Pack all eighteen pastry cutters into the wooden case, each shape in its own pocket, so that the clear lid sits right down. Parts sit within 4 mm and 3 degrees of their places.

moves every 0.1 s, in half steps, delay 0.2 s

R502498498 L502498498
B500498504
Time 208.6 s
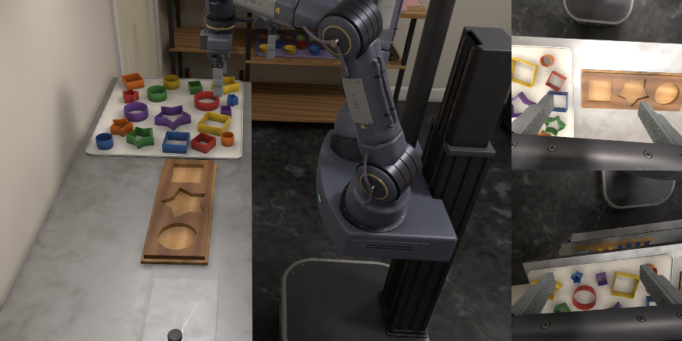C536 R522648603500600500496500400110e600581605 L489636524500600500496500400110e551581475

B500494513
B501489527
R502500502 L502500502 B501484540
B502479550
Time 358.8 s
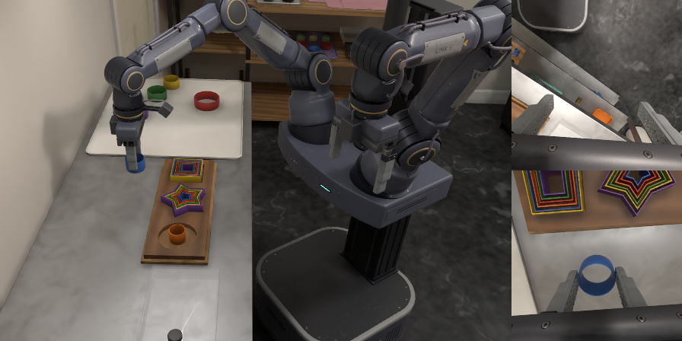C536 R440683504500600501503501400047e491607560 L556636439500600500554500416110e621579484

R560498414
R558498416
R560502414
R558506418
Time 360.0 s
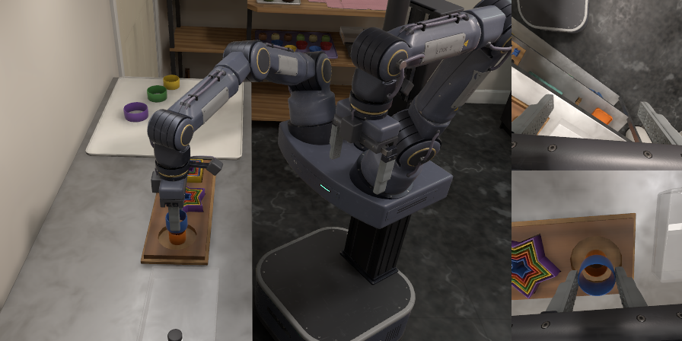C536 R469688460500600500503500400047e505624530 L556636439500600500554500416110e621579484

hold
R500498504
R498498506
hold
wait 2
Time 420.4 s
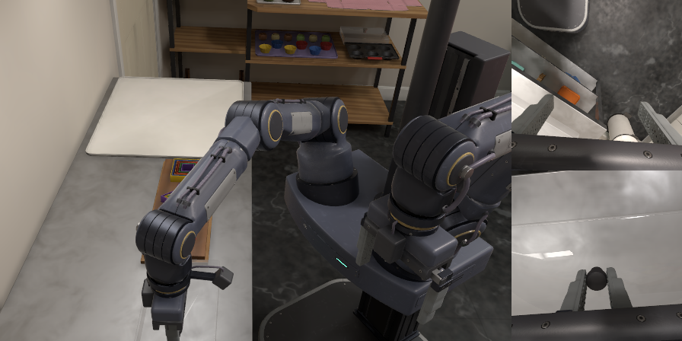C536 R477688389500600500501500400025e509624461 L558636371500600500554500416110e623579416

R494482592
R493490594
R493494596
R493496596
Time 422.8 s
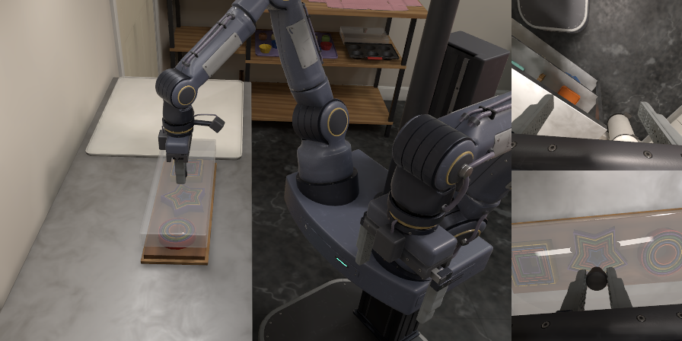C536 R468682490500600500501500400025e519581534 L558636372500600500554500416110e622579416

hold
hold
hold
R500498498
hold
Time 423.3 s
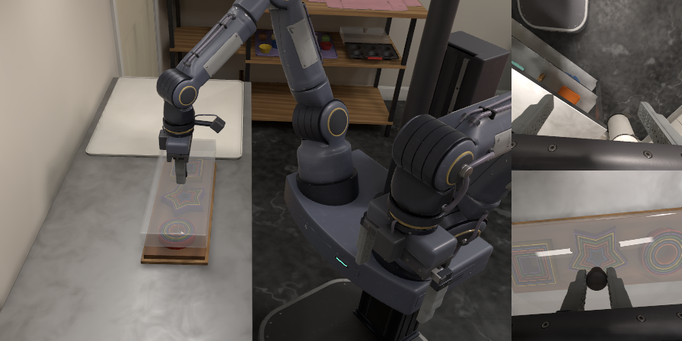C536 R468682490500600500501500400025e519581534 L558636372500600500554500416110e622579416

R502498498
hold
hold
hold
R502500502
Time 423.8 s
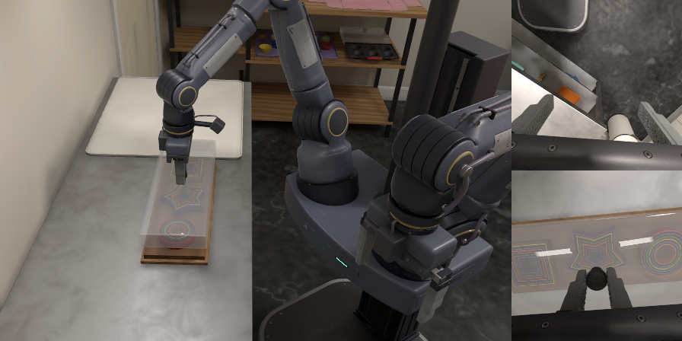C536 R468682490500600500501500400025e519581534 L558636372500600500554500416110e622579416

R500504502
R500508502
R500508500
R502508500
R502510502
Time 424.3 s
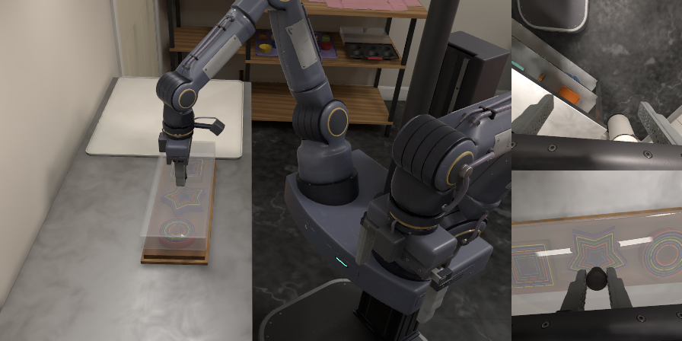C536 R468684490500600500501500400025e518582533 L558636372500600500554500416110e622579416

R502510502
R502510502
R502508500
R502508500
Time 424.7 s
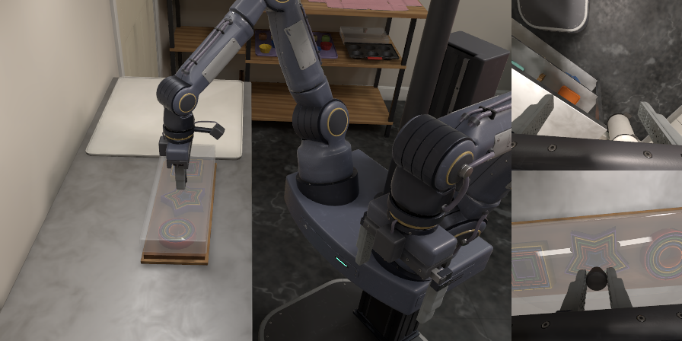C536 R468686490500600500501500400025e517582532 L558636372500600500554500416110e622579416

R502508502
R500510502
R500510500
R502508500
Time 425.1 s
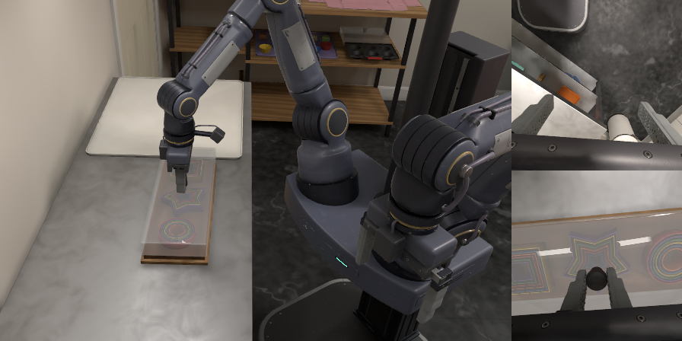C536 R468689490500600500501500400025e516582531 L558636372500600500554500416110e622579416

R502508502
R502508502
R502506500
R502504500
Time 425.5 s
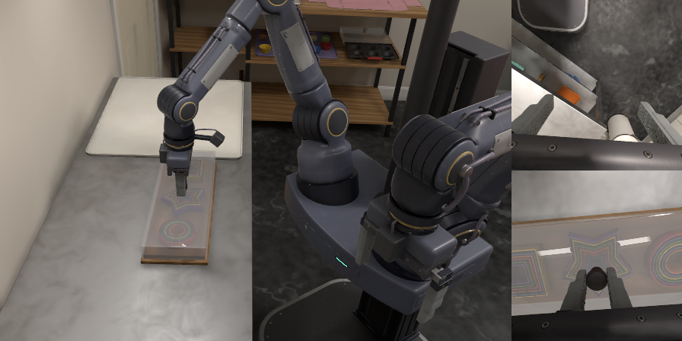C536 R468691490500600500501500400025e514583530 L558636372500600500554500416110e622579416

hold
R502502502
hold
hold
R502498502
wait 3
R500498500500500500525
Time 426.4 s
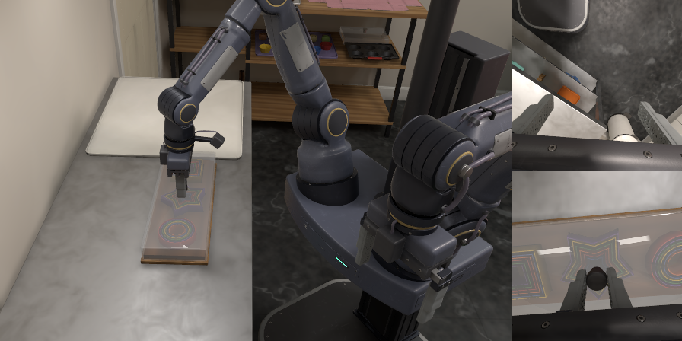C536 R468692490500600500501500400025e514583530 L558636372500600500554500416110e622579416

hold
hold
hold
hold
R502500502
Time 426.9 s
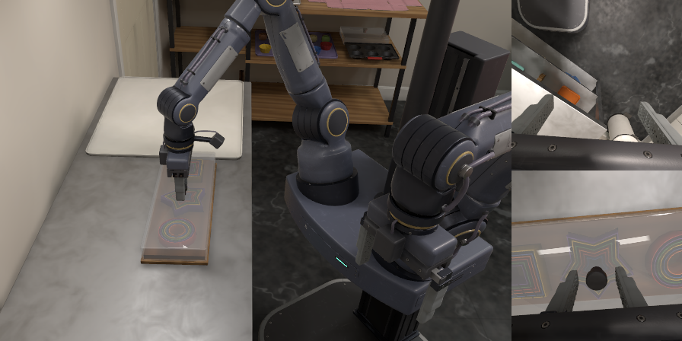C536 R468692490500600500501500400050e514583530 L558636372500600500554500416110e622579416

R502498502
R502488500
R502472500
R502450500
R500432500
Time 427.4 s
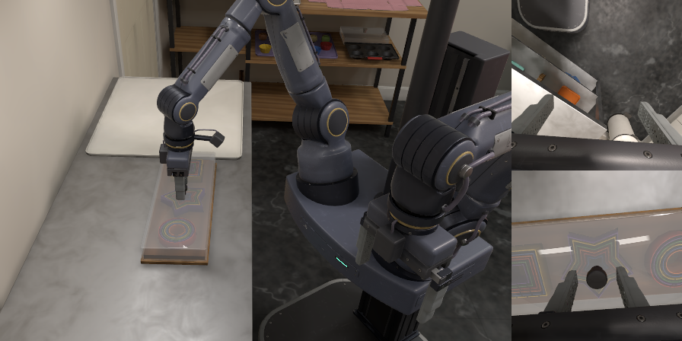C536 R468690490500600500501500400050e514583530 L558636372500600500554500416110e622579416

R496416500
R490408497500500500530
R479422490
R467448486
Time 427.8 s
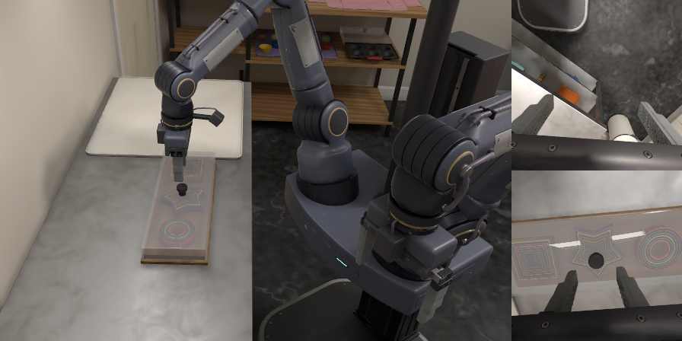C536 R468675490499600500501500400050e520581535 L558636372500600500554500416110e622579416

R463476485
R469492488
R482498495
R496498500
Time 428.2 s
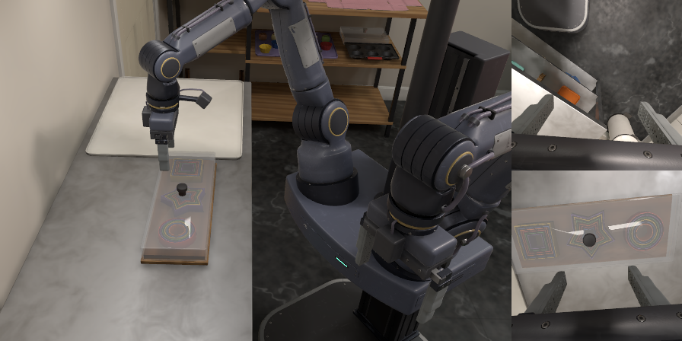C536 R461665487500600500501500400080e519581534 L558636372500600500554500416110e622579416

hold
hold
hold
hold
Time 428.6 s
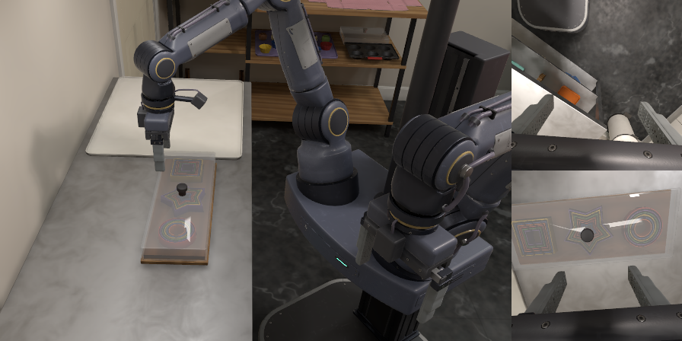C536 R459665486500600500501500400080e518581532 L558636372500600500554500416110e622579416

hold
hold
hold
hold
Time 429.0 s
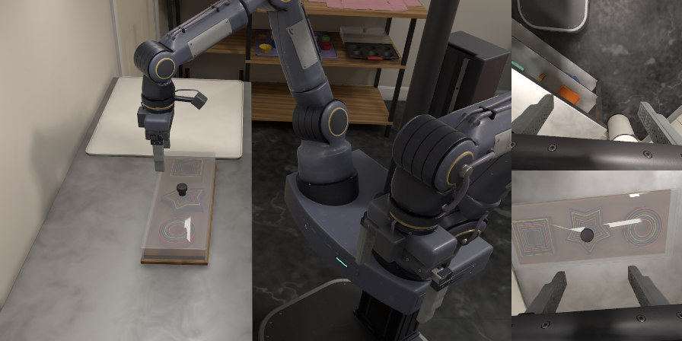C536 R459665486500600500501500400080e518581532 L558636372500600500554500416110e622579416

hold
hold
hold
hold
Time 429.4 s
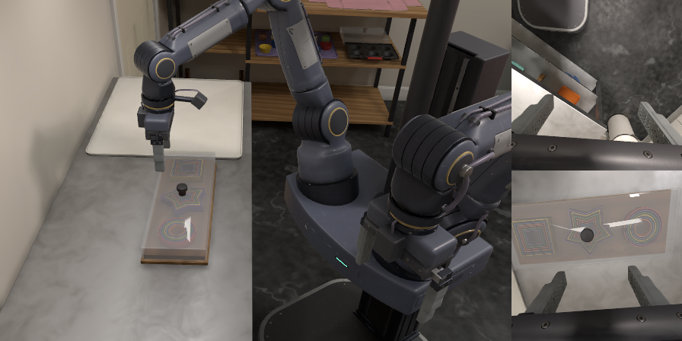C536 R459665486500600500501500400080e518581532 L558636372500600500554500416110e622579416

done
